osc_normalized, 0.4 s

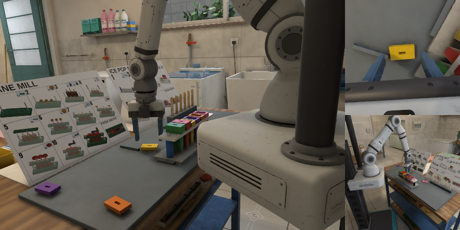R 456 178 879, 0 0 -100, -60 -80 0, 68. Base. Camera -287 516 1171, 83 -49 -26, -52 -86 -5

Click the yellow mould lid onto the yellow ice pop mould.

[0.003, -0.001, -0.122, 0.000, 0.000, 0.000, -0.24, 0.000, 0.000, 0.000]
